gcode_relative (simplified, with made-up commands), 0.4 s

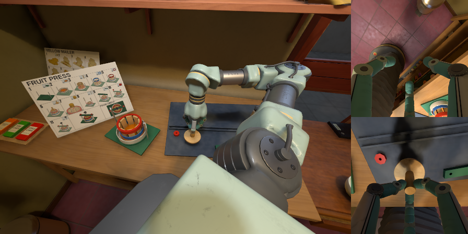R 262 -402 120, -6 6 -100, -100 -2 6, 16, tips 0 -15 145, 15 8 145, -14 8 145. L 472 294 219, 0 0 -100, 98 18 0, 60, tips 0 38 147, 33 -19 147, -33 -19 146. Base. Head -49 46. Camera 76 -62 585, 45 -52 -72, -76 -65 0

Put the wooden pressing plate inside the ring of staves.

T1 G91 G1 X78.9 Y41.0 Z63.4 A0.1 B-0.1 C-2.5 S1.2
T2 G91 G1 X0.6 Y0.0 Z-0.2 A0.0 B0.0 C0.0 S60.3
